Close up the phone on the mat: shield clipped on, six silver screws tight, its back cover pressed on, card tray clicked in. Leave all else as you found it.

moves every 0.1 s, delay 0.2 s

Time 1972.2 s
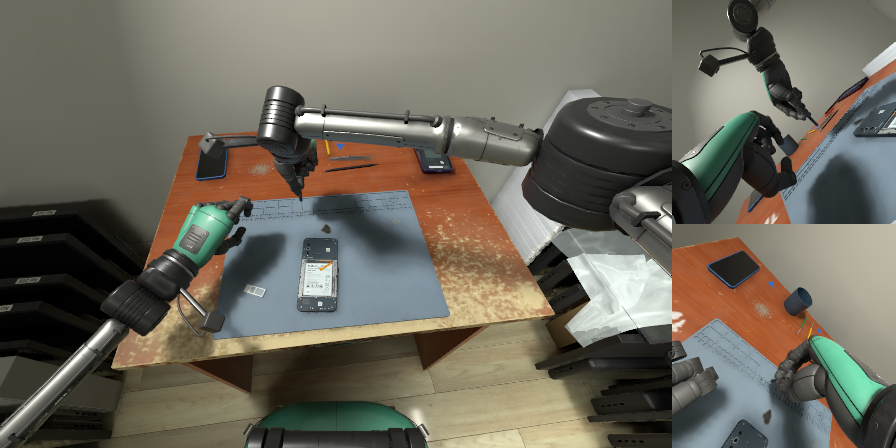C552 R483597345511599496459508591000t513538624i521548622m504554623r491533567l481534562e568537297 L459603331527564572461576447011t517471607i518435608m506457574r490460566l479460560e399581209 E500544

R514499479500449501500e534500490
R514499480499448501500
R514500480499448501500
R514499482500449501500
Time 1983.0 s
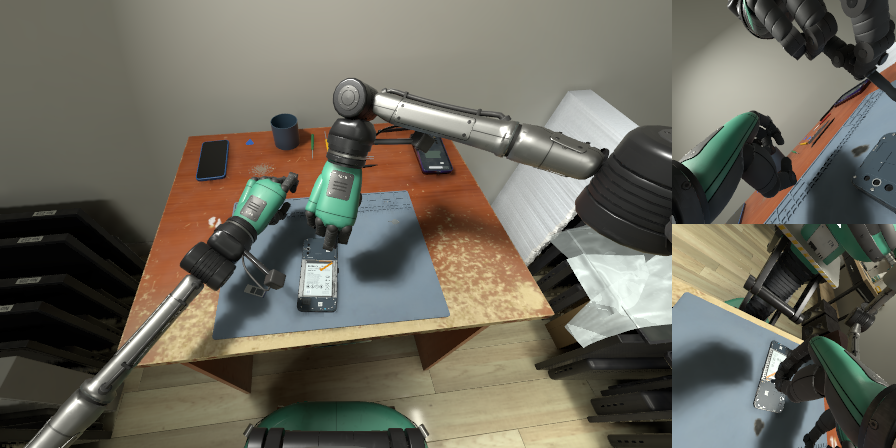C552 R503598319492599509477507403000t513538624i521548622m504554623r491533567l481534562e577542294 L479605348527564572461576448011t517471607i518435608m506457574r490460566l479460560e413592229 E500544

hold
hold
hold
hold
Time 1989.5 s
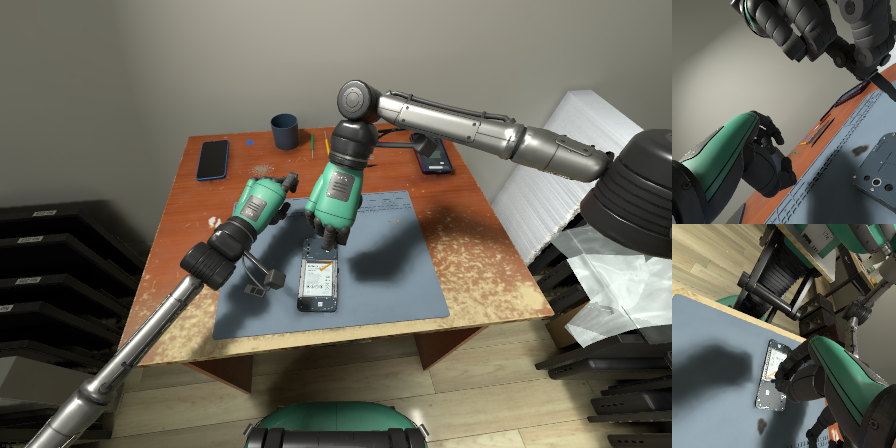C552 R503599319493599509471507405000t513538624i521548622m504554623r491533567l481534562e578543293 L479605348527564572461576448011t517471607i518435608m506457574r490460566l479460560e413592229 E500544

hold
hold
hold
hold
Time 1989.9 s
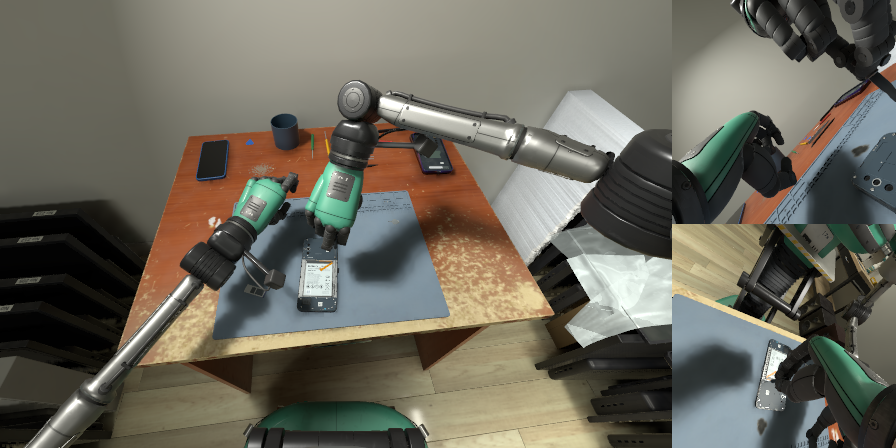C552 R503599319493599509471507405000t513538624i521548622m504554623r491533567l481534562e578543293 L479605348527564572461576448011t517471607i518435608m506457574r490460566l479460560e413592229 E500544

hold
hold
hold
hold
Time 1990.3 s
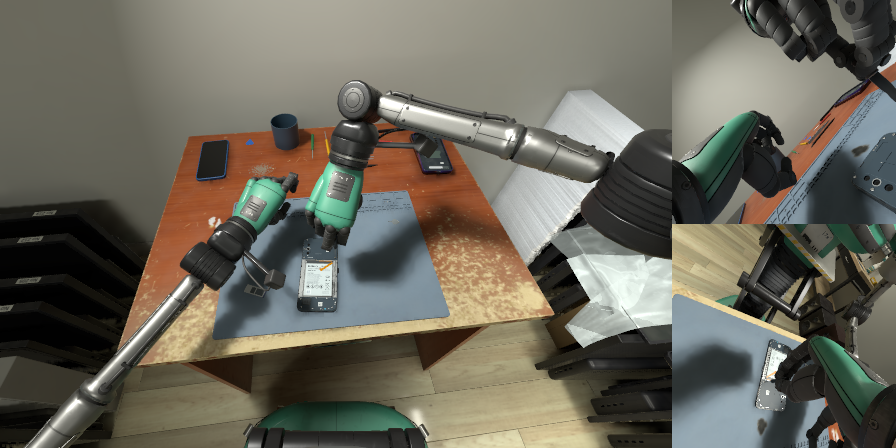C552 R503599319493599509471507405000t513538624i521548622m504554623r491533567l481534562e578543293 L479605348527564572461576448011t517471607i518435608m506457574r490460566l479460560e413592229 E500544

hold
hold
hold
hold
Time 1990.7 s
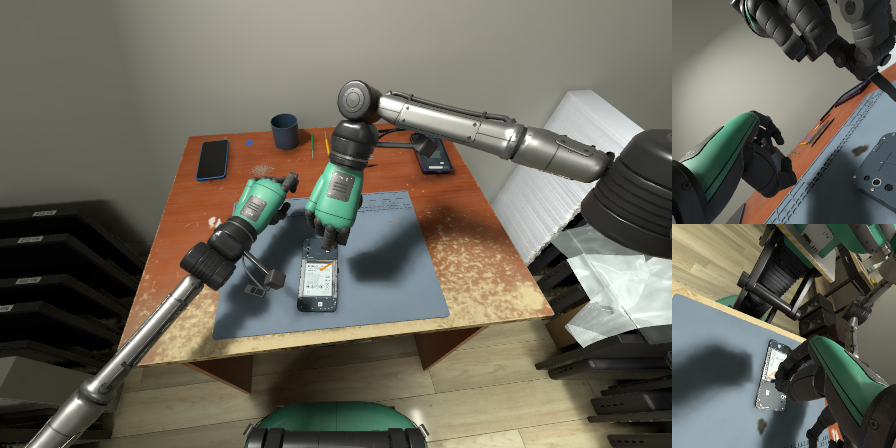C552 R503599319493599509471507405000t513538624i521548622m504554623r491533567l481534562e578543293 L479605348527564572461576448011t517471607i518435608m506457574r490460566l479460560e413592229 E500544

hold
hold
hold
hold
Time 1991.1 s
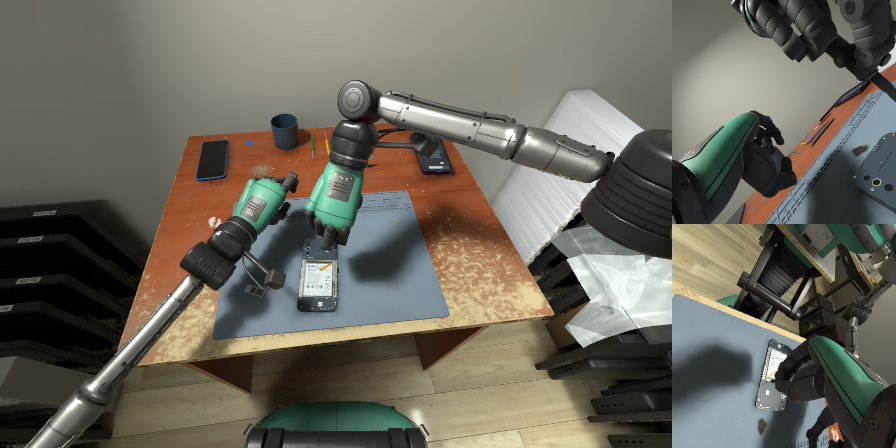C552 R503599319493599509471507405000t513538624i521548622m504554623r491533567l481534562e578543293 L479605348527564572461576448011t517471607i518435608m506457574r490460566l479460560e413592229 E500544

hold
hold
hold
hold
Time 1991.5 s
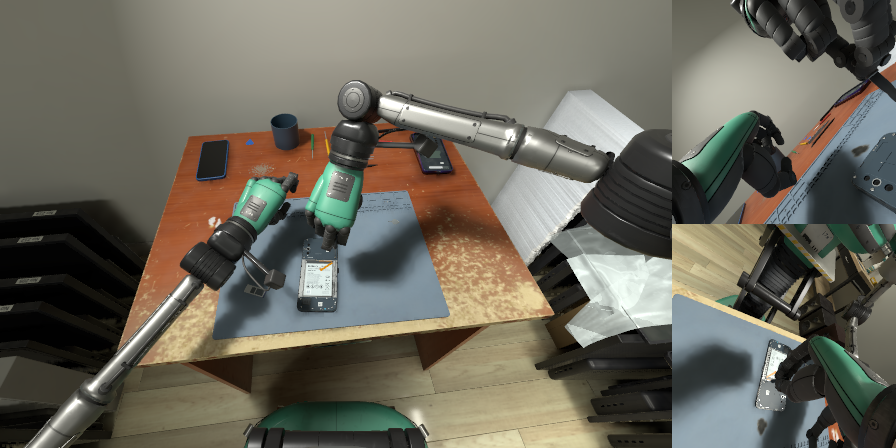C552 R503599319493599509471507405000t513538624i521548622m504554623r491533567l481534562e578543293 L479605348527564572461576448011t517471607i518435608m506457574r490460566l479460560e413592229 E500544

hold
hold
hold
hold
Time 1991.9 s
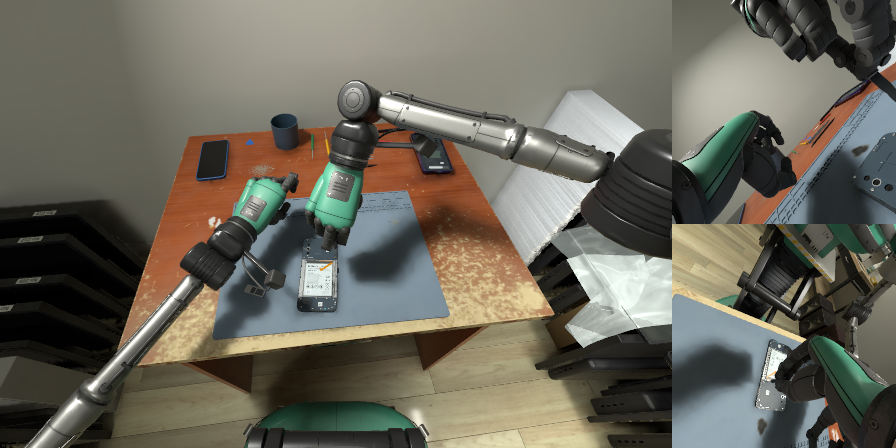C552 R503599319493599509471507405000t513538624i521548622m504554623r491533567l481534562e578543293 L479605348527564572461576448011t517471607i518435608m506457574r490460566l479460560e413592229 E500544

hold
hold
hold
hold
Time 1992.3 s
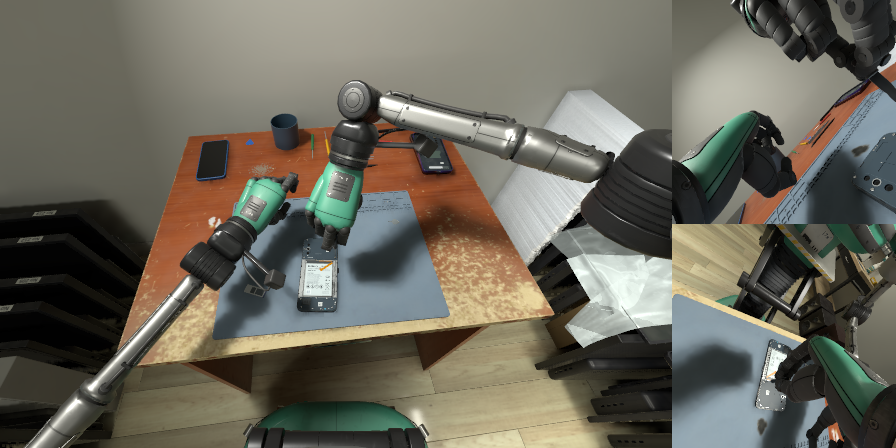C552 R503599319493599509471507405000t513538624i521548622m504554623r491533567l481534562e578543293 L479605348527564572461576448011t517471607i518435608m506457574r490460566l479460560e413592229 E500544

hold
hold
hold
hold
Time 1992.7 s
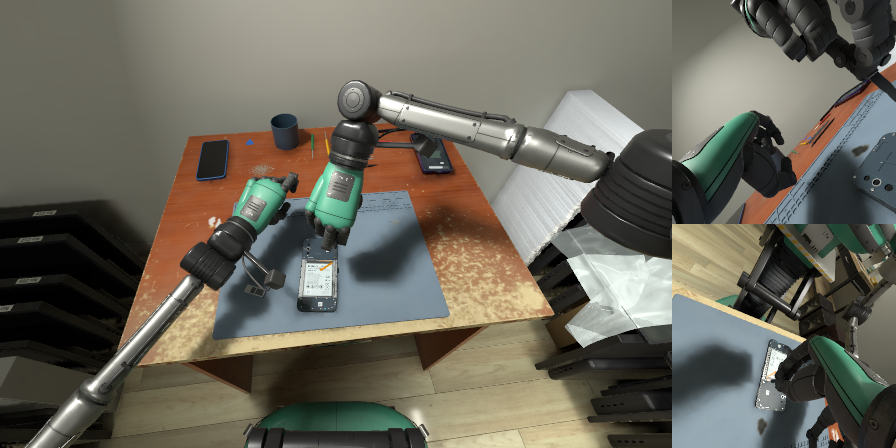C552 R503599319493599509471507405000t513538624i521548622m504554623r491533567l481534562e578543293 L479605348527564572461576448011t517471607i518435608m506457574r490460566l479460560e413592229 E500544

hold
hold
R499500499500502500500
R499500499500504500500
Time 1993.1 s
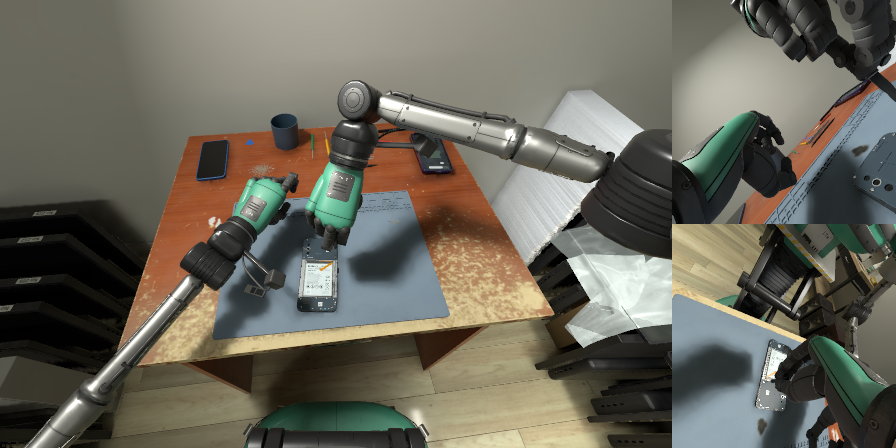C552 R503599319493599509471507405000t513538624i521548622m504554623r491533567l481534562e578543293 L479605348527564572461576448011t517471607i518435608m506457574r490460566l479460560e413592229 E500544

hold
hold
hold
hold
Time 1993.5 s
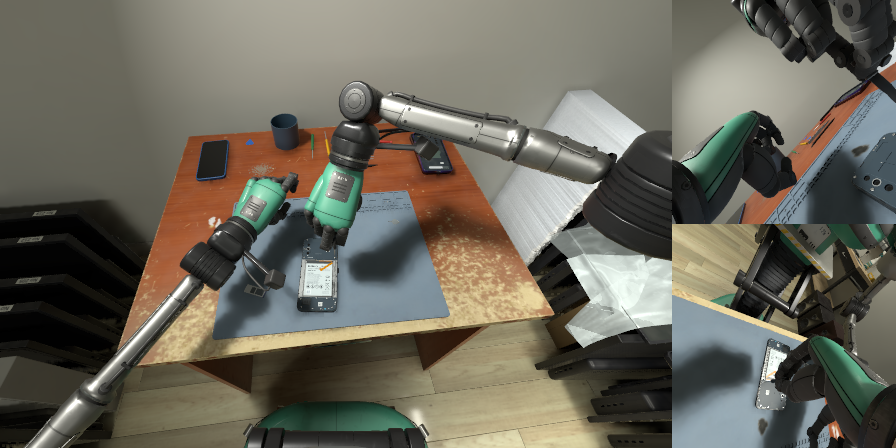C552 R503599319493599510467507406000t513538624i521548622m504554623r491533567l481534562e579543293 L479605348527564572461576448011t517471607i518435608m506457574r490460566l479460560e413592229 E500544

hold
hold
hold
R500499500500502500500
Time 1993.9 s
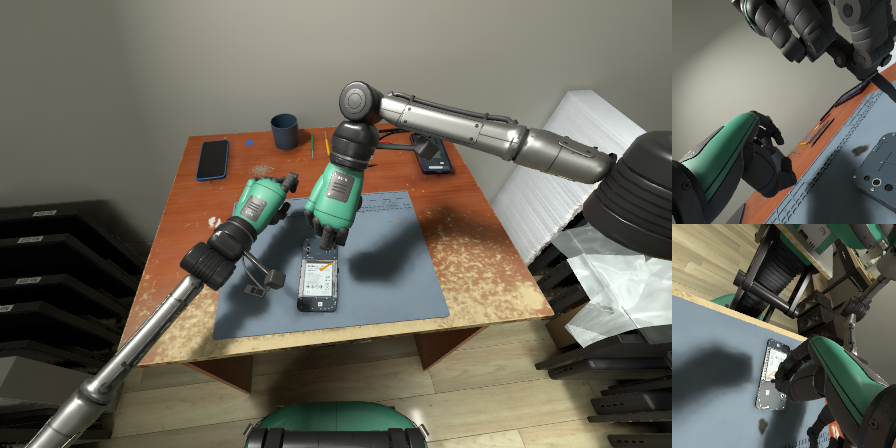C552 R503599319493599510467507406000t513538624i521548622m504554623r491533567l481534562e579543293 L479605348527564572461576448011t517471607i518435608m506457574r490460566l479460560e413592229 E500544

R500499500500504500500
hold
hold
R500500499500502500500
